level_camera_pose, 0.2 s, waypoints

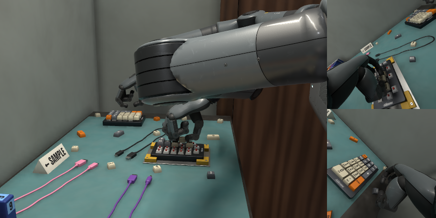R -124 316 1210, 0 100 0, -100 0 -8, 9, tips 18 28 107, 25 64 109, 6 44 74, -13 41 66. L 47 311 828, -1 100 0, 100 1 3, 4, tips 18 -31 107, 25 -60 109, 6 -45 66, -13 -41 59. Camera 348, 0 26 97, 100 0 0
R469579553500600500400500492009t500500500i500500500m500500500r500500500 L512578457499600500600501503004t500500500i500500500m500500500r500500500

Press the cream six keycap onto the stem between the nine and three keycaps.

R469579552499600500400499492010t499500500 L512578457499600500600501503000t501497499i500504498m500501500r500500501
